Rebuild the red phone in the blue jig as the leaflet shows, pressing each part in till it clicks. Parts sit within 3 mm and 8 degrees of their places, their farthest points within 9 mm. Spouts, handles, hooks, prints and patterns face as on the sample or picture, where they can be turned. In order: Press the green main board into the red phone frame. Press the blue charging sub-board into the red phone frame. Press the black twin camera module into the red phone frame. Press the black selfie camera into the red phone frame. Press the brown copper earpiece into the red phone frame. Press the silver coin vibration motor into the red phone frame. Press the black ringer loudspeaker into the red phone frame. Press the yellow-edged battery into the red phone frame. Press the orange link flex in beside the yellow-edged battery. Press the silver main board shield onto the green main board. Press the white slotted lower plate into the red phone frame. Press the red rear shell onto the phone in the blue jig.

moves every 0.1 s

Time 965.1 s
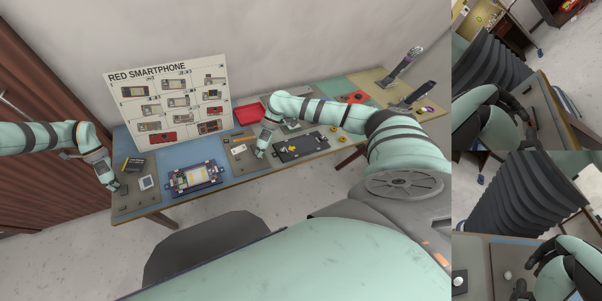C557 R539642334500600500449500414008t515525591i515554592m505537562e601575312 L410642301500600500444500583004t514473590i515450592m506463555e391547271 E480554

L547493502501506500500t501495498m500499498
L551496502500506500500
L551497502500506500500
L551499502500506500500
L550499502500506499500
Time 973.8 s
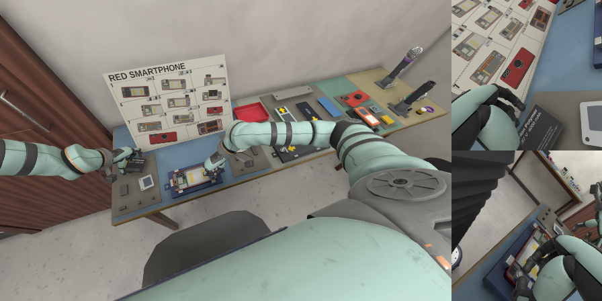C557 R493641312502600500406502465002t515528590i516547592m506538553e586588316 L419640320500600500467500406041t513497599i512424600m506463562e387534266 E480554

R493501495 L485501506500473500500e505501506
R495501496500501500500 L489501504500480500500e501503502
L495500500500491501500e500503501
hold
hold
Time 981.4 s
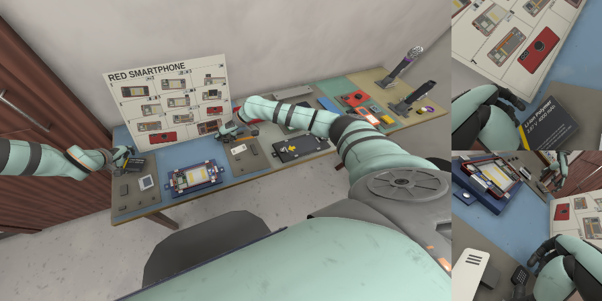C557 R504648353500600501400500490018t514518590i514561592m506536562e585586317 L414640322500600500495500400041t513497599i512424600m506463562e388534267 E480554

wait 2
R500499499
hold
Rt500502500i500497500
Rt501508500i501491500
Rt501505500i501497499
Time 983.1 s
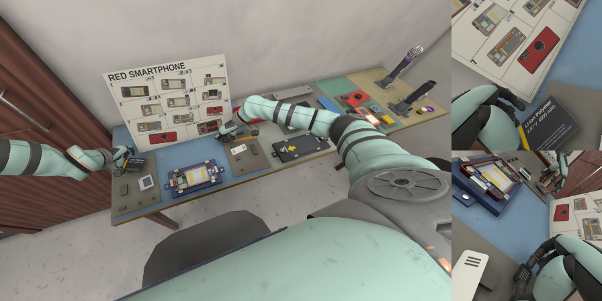C558 R504646352500600501400500490011t514523590i515556591m506537555e585585317 L414640322500600500495500400041t513497599i512424600m506463562e388534266 E480554

R496481491500498500500
R489484478500495500500
R483490466500493500500
R480494461500491500500
R479497460500491499500
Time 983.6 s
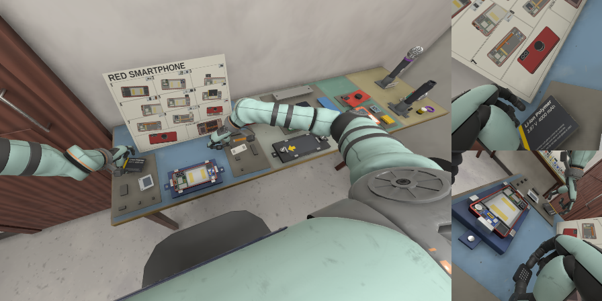C557 R497640339501600501402501480012t514523590i515556591m506538554e585583318 L414640322500600500495500400041t513497599i512424600m506463562e388534267 E480554

R480499460500491499500
R481500461500491500500
R484502469499493500500
R489504478499495500500
R495502487
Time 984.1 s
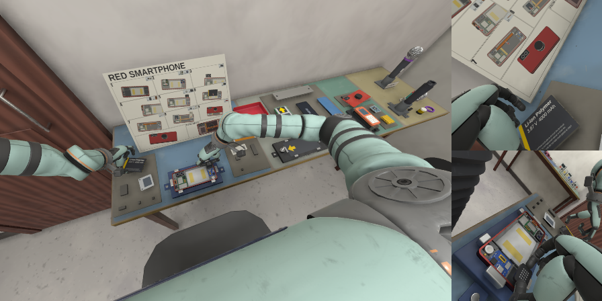C557 R488642321501600501406502466012t514523590i515556591m506538554e579587319 L414640322500600500495500400041t513497599i512424600m506463562e388534267 E480554

hold
R500499499500500500500
hold
L501499499
R500501499 L503502499
R500504500500501500500 L505506499500501500500
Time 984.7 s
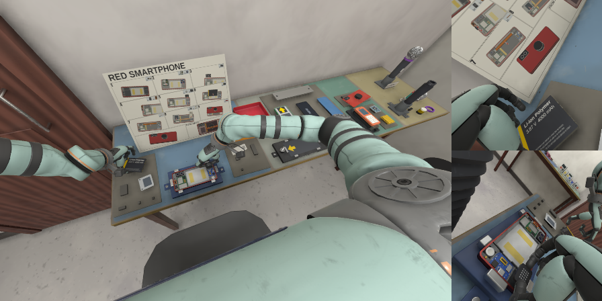C557 R488643321502600501406502466012t514523590i515556591m506538554e579588319 L414641322500600500495500400041t513497599i512424600m506463562e388535267 E480554

R501505500 L504507499e497511499
R501503500 L502505499e495513497
R501501500500500500500 L501504499501501500500
R501500500 L501504499
hold
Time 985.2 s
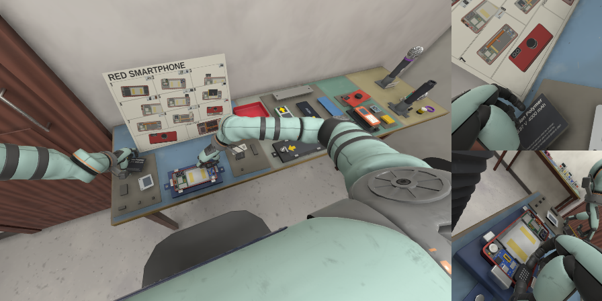C558 R488644321502600501406502467012t514523590i515556591m506538554e579589318 L415644322500600500494500400041t513497599i512424600m506463562e387540266 E480554

hold
hold
hold
Ri500497500m500500499 L500500499t500498497i500503497
Rt500501500i500499500 L500501499t500493492i500508492
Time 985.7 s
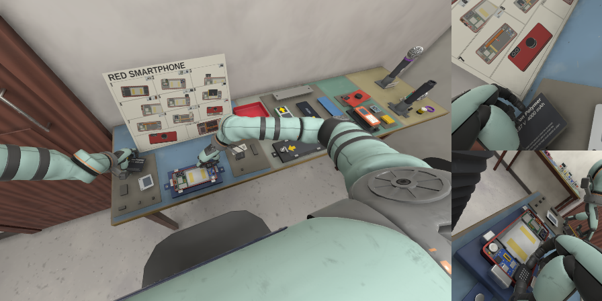C558 R488644321502600501406502466012t515523590i515556591m506538553e579589318 L415645322500600500494500400039t513496597i513426598m506463562e387540266 E480554

Rt500499500i500501500m500500501 Lt501489492i501511492
Rt500498500m500500501 L501499499t500499502i501501502
Rt500498500i500502500 L501499499t499498505i501504505m500500498
Lt499496504i501508504m500500497
R500497499 L500499499
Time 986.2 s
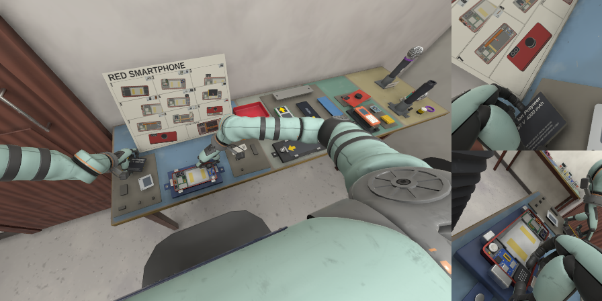C558 R488644321502600501406502467014t514521590i515558591m506538554e579589318 L416645322500600500494500400036t513494597i513427598m506463560e387541266 E480554

R500495499t500499500 Lt500493499i500509498m500500497
Rm500499503
Rm500499505 Lm500500497
R500498499i499501500m500499506 Li501507499
Rm500500505
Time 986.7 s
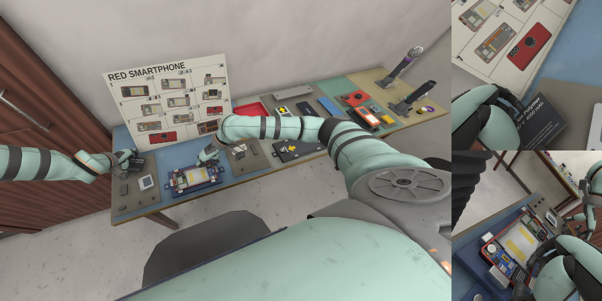C558 R488643321502600501406502467015t514520590i514559591m506536560e579588318 L415645322500600500494500400036t513494597i512427597m506463556e387541266 E480554

R501498500499500500500t500502500i500498500 L500498499m500500498
R505496501496500501500 L500495499e499499498
R509495503492500502500 L501491499500499500500e498496497
R510499503491501501500 L501486499500497500500m500499498e498493496
R509504502492501501500t500504499i500497499m500500499 L500484499500494501500e496493494
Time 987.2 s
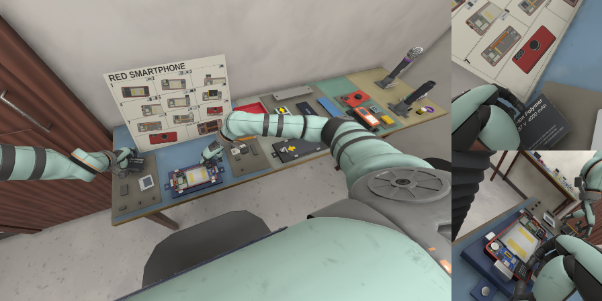C557 R491644322500599489406496467012t515522590i514557591m506537562e581588318 L415642322500600500497500400034t513493597i513429597m506463554e386540265 E480554

R505504501t500500501i500500501m500500501 L500486500500489500500e499496498
R502506499t500499501i500501501 L501494498500486500500e501502502
R501505500 L500496499500485500500
R501507499t500499500 L500498500500485500500t501493499
R501510499 L501499500500485500500
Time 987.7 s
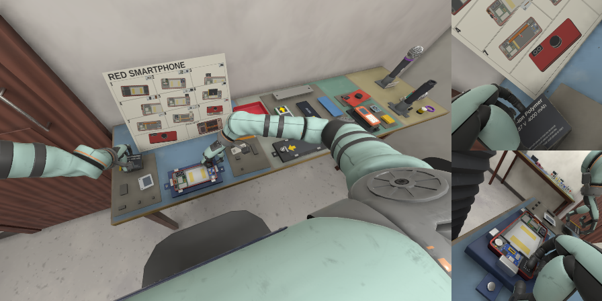C557 R492645323498599487406494468011t514522591i515555589m506537563e582589317 L415639322500600500524500403034t513493597i513429597m506462553e386538265 E480554

R502513500 L501499500500486500500
R503512500i499504505 L501499500500491501500
Ri498504506
Ri498505506
Ri498505507
hold
Ri497506508
L501498501
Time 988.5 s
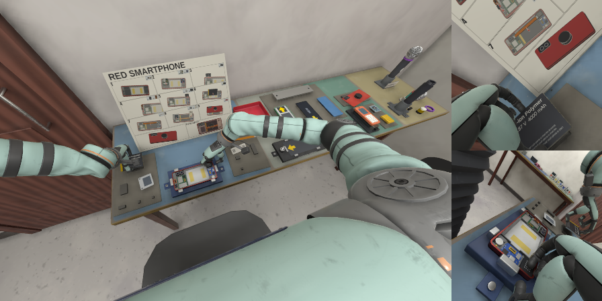C557 R491646323497599487406493468011t514522590i515554588m506537563e581590317 L415639322500600500534500406034t513493597i513429597m506462553e387540267 E480554

Ri497507508 L501498502
Ri497508509 L501499502
hold
Ri497509509
hold
R503506500t500503500i499502504 L504499500
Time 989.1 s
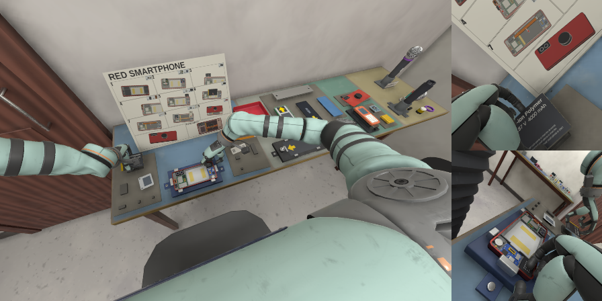C557 R491645323497599487406493467011t514522590i515554589m506537563e581590318 L416639323500600500534500406034t513493597i513429597m506462553e387540268 E480554

R503495500t500503499i500500502m500500499 L511499499
R506487503500505498500t500505498i500497500m500500497 L520498497e509500509
R513483510501514497500t500506498i501494498 L528497494
R520485514502522497500i501495498m500500497 L534497492
R523491516502526497500t500499501i500501501m500500502 L536499491
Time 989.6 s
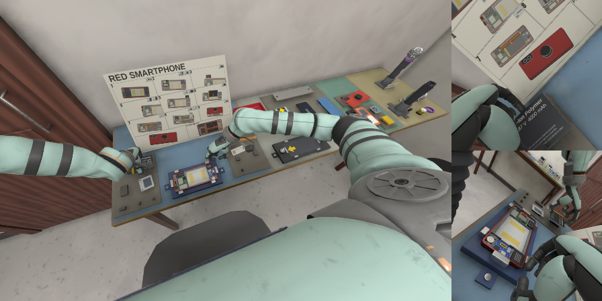C557 R497641327499599488401497487002t515529589i515550590m506537559e588584316 L428640320500600500534500406034t513493597i513429597m506462553e392542271 E480554

R523495519502528497500i500501501 L536498492e518505517
R523497520502528497500i499502502 L535499493e521504518
R523499520502528497500t500499501 L536500494e521506517
R522498520503528497500 L536499494e522507516
R523499519503528497500 L535499492e523507515
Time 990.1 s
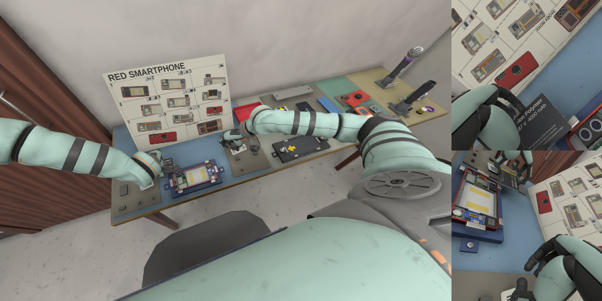C558 R510639338500600493408502540006t514526590i515552592m506537562e600580311 L447639317500600500535500406034t513493597i513429597m506462553e403545281 E480554

R523499519502528498500 L536498492500500499500e524507514
R523499519502528498500 L536499492e526507514
R523499519502528498500 L535499492e528507513
R522500520503528499500 L534500493
R522501520503528499500 L533500494
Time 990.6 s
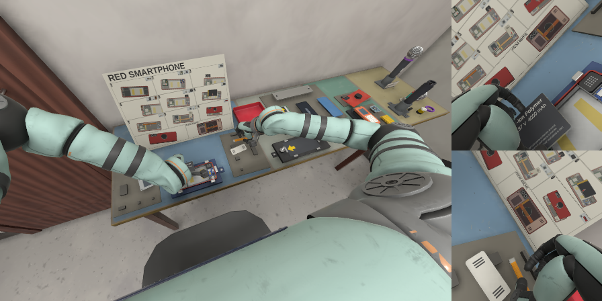C557 R522639350499600497442502581006t514526591i515552592m506537562e604582305 L467639313500600500535500406034t513493597i513429597m506462553e418549288 E480554

R521503518502527499500 L528502494
R520506516502525499500 L520503495
R514506511502518499500 L512503496
R505503504501508499500
L500499498
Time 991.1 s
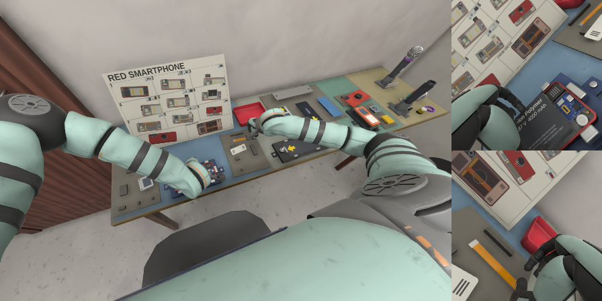C557 R531642358500600500475500597006t514526591i515552592m506537562e603586303 L477641311500600500535500406034t513493597i513429597m506462553e426552291 E480554

hold
hold
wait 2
L499499498
R498498499 L498499497
hold
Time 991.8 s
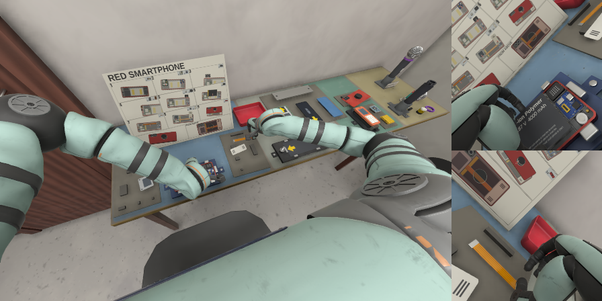C557 R531642358500600500475500597006t514526591i515552592m506537562e603587303 L477641311500600500535500406034t513493597i513429597m506462553e426552291 E480554

hold
hold
R497504497
R494510495
R495511496 L500500500
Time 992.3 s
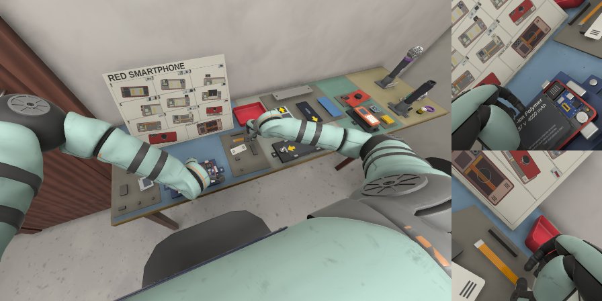C557 R530645358500600500475500597006t514526591i515552592m506537562e602589303 L477641311500600500535500406034t513493597i513429597m506462553e426552291 E480554

R497510498 L499502501500500501500t502494499
R499508498 L499503500
R500505499 L500502499
R499502499
Ri500501500
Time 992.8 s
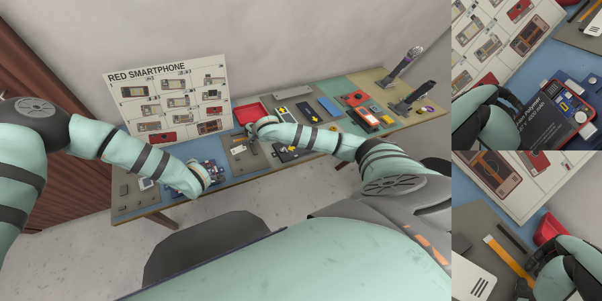C557 R529649358500600500475500597005t514526590i515552591m506537562e601591302 L477643311500600500535500406035t514493596i513429597m506462553e426554291 E480554

L499499499
hold
Rt500503500i500498501 Lt500495499i500504499
Rt500505500i500496501 Lt500498500i500501500
Lt500500501i500500501
Ri500495500 Lt500501502i500499502
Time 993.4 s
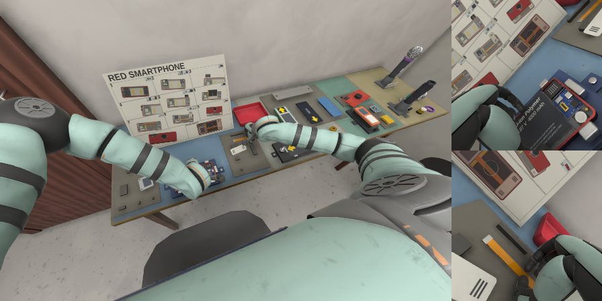C557 R529649358500600500475500597001t514530590i515550592m506537562e601591302 L477643311500600500535500406035t514494596i513429597m506462553e426554291 E480554

Rt500502500i500495500 Lt500501502i500498502
Rt500499499i500498499 Li500498502
Rt501502498i501497498m500500498 Lt499501501
Rm500500497 Li500498501
Rt501504499i501497499 Lt499502501i500497501
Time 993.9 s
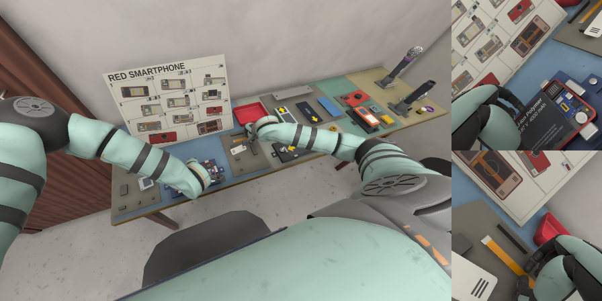C557 R529649358500600500475500597000t515530590i516549591m506537560e601591302 L477642312500600500535500406035t514494598i513429599m506462553e426553291 E480554

Rt500503499m500500497 L499498499
L499495499
Lt501500500i500497501
Rm500500498 Lt501500499i500498500m500501502
Lt500501499m500501505
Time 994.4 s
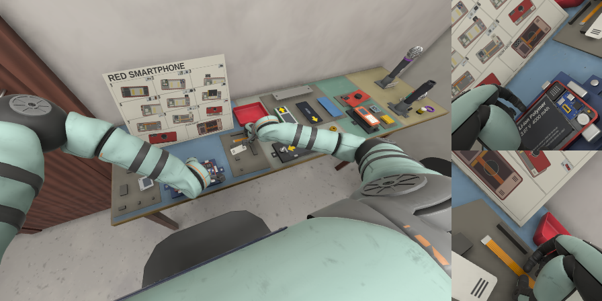C557 R529649358500600500475500597000t515530590i516548591m506537557e601591302 L477641312500600500535500406038t514495599i513426600m506462553e426552291 E480554

Li500499499
R500499498 Lt499500497i500501497m499500507
R500495498 Lt499493492i500507492
R499490498 L500500498499501499500t500489493i500511493m500500504
R499483499 Lt501490495i501510495
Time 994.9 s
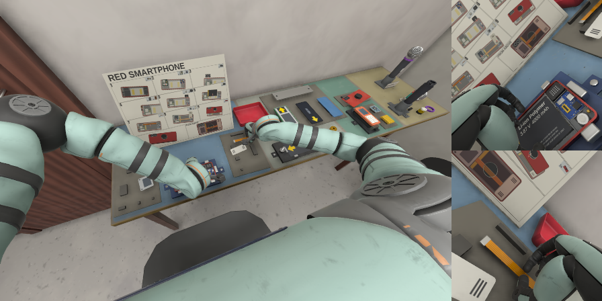C557 R529647357500600500475500597000t514530590i516548592m506537556e601590302 L477642311500600499534499406029t513490592i513432593m505463562e426553291 E480554

R500479499500499500500 L499500498499500499500t501490499i501509499
R500481499500496500500 L499501498t501496500i501505500
R499486499500494500500 L499501499499500500500t500499500i501505500
R499491499 L499500499498501500500
R500496499500499500500 L500500498t500499500
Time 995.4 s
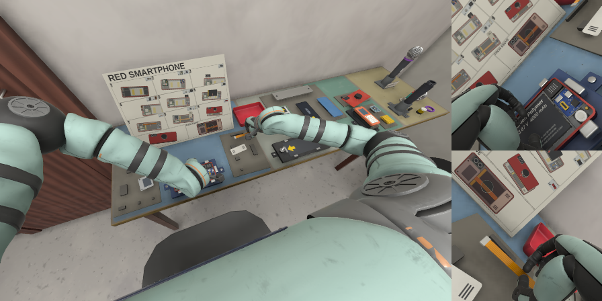C557 R529639357500600500470500595000t514530590i516548592m506537556e603586304 L477643311501600497533496406017t514482591i515442592m505463562e425553290 E480554

R500498499 L500501498499500499500t500497500i500501500
Lt501496500
L499500499t500499499i500503499m500500499
L499500499499500499500t500499500i499500500m499500500
L499502499t500499499i500501499m499500500
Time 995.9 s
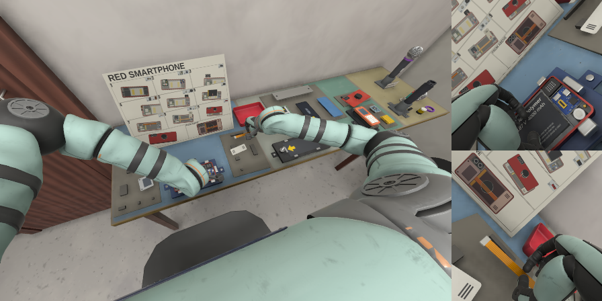C557 R529639357500600500469500595000t514530590i516548592m506537556e604585304 L477644311502600495533494406013t514479590i514444591m505463562e424554290 E480554

L499504499500500500500t500499500i500499500e504501501
Rt501503499m500500499 L499506498t500499500e504503501
L500507498
L500509498i499498502
L500512498
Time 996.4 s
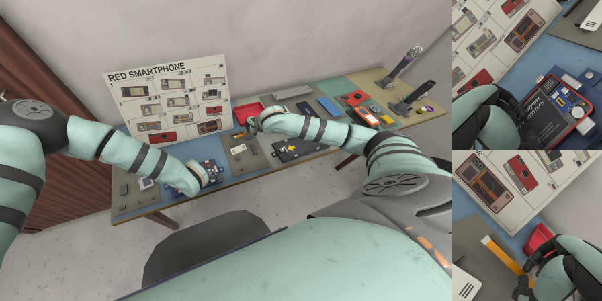C557 R529639358500600500469500595000t515530590i516548592m506537555e603585304 L477645312502600496533495406011t514478590i515444589m505463562e425555291 E480554

Lm501500500
Lt500499501i499499503
Lt500496500i500502502m501500497
hold
L499511498
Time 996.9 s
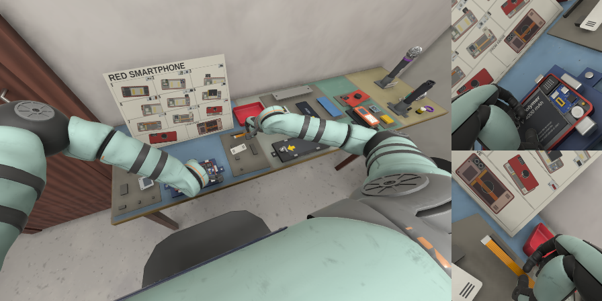C557 R529639358500600500469500595000t515530590i516548592m506537555e603586305 L477646312502600496533496406010t514476588i515445587m506463560e425555291 E480554

Lm500500497
R500499501
hold
R499498501 Lm500500497
hold
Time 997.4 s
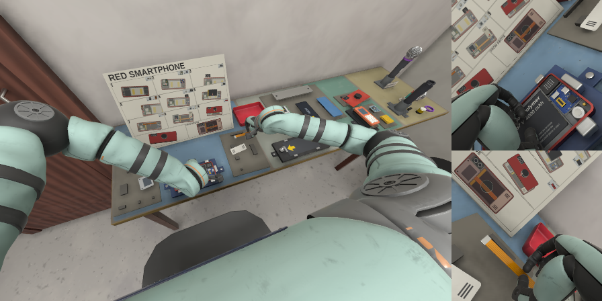C557 R529639358500600500469500595000t515530590i516548592m506537555e603585305 L477646312502600496533496406008t514475588i515445587m506463556e425555291 E480554

hold
Lm500500498
R496499496 L500505497t500500502i499500504m500500499
R489499490 L500494497t499505503i498494504m500500503
R481498482 L494486497499506500500t499512503i498488504m499499506
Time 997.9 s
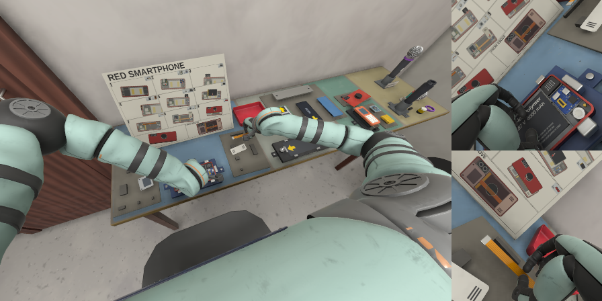C558 R526639355500600500469500595000t515530590i516548592m506537555e602587304 L476644311502600495532495405012t514477590i514442591m506463556e425554290 E480554

R475497474 L483483496500515499500t498513502i498487502m499499506
R470498469e482516502 L474485494501522499500i499491500m500500505
R468498468e479518502 L469491494501526499500t499506500
R468499468e476521500 L467496495501528499500t499503499e460484479
R469500469501500500500e474523499 L468498496501528499500m500500501e464484478
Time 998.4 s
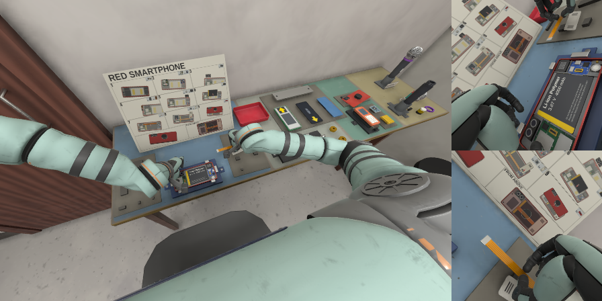C557 R510639339500600500470499595000t515530590i516548592m506537555e593597305 L461639309501600496486497401030t512490591i513431591m505463562e405545283 E480554

R470499470 L469499496501528499500t501501499e468485477
R470499469 L469499496501528499500e471486476
R469499469 L469498495501528499500e476489477
R469499469 L469499495501528499500e478489478
R470501469 L469500495501527500500
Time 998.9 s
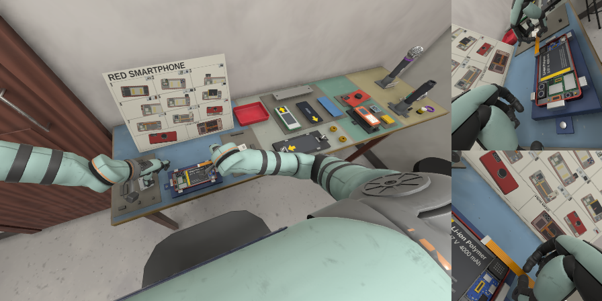C558 R493639322500600501470499595000t515530590i516548592m506537555e576609301 L444639307500600499437499422030t513490591i513431591m505463562e390537269 E480554

R471502470 L469500496501527500500
R475503474e472512487 L471502496501526500500
R481505480501500500500e480506492 L474506496500524500500
R489505488e488503496 L482507496500518500500
R497502495e496502499 L493503498
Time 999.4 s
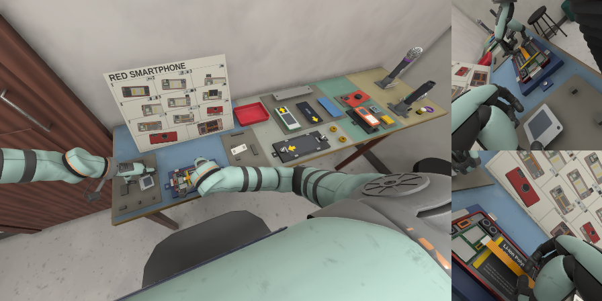C557 R482642312500600502470498595000t515530590i516548592m506537555e562616295 L430642306500600500411500454030t513490591i513431591m505463562e383540261 E480554

L500499500
hold
R501499500
Rt502503498i500496498
hold
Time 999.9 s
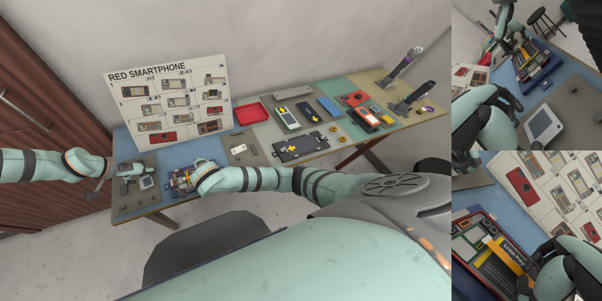C557 R482642311500600502470498595000t515530590i516548591m506537555e562616295 L430642306500600500411500454030t513490591i513431591m505463562e383540261 E480554

L502499499
hold
hold
hold
L502502498
R501499499500499500500 L503507496
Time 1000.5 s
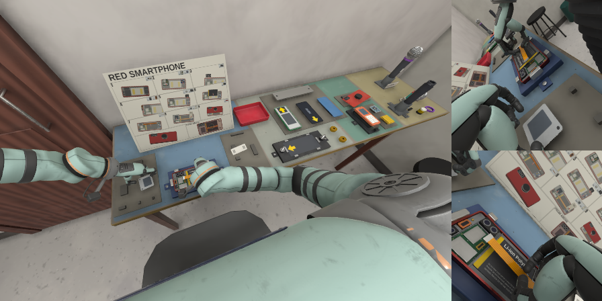C557 R482642311500600502470498595000t515530590i515548591m506537555e562616295 L431643305500600500411500454030t513490591i513431591m505463562e383541261 E480554

R501503499500496501500 L502508497
R501507499500494501500 L502506498
R502506499 L502505499
R502503499 L501503499
R501501499 L501501499
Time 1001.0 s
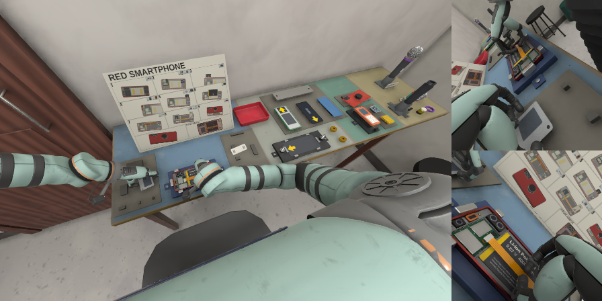C557 R482645311499600502464498593000t515530590i515548591m506537555e565615297 L431647304500600500411500454030t513490591i513431591m505463562e383544262 E480554

hold
hold
Rt501503499i501498499 Lt500498500i500503500
Rt500501500i500499500 Lt501495500i501505500
Rt500499500i500501500
Rt500498500 Lt500497500i500502500
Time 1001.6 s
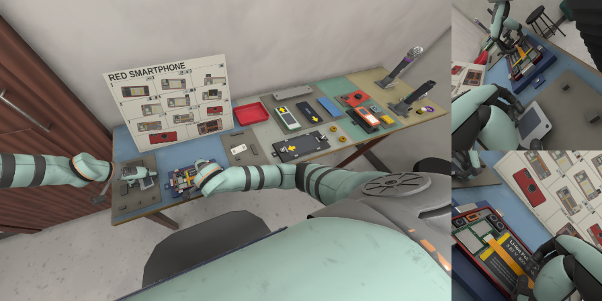C557 R482645311499600502464498593000t515529590i516548591m506537555e565615298 L431647305500600500411500454026t513488591i513434591m505463562e383545262 E480554

Rt500497500i500503500 Li500502500
Rt500496500i499503500 Lt500497499i500504499m500500497
Rt500496500i499504500
Rt500498501i499504501 Lt500496499
Li500504500m500500497
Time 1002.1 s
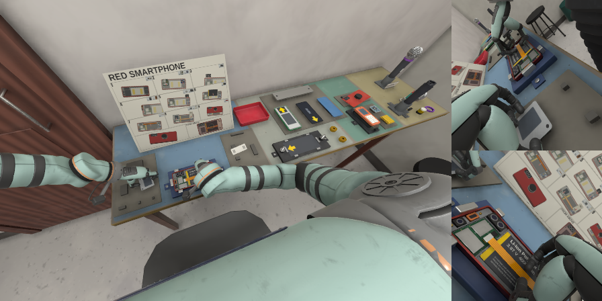C557 R482645311499600502464498593006t515526589i515551591m506537555e565615298 L431647305500600500411500454025t513487590i513434591m505463560e383545262 E480554

R501496500i499503501
R501494500 Lm500500497
R501495499i500501500m500500502
Rm500500505
R500498499
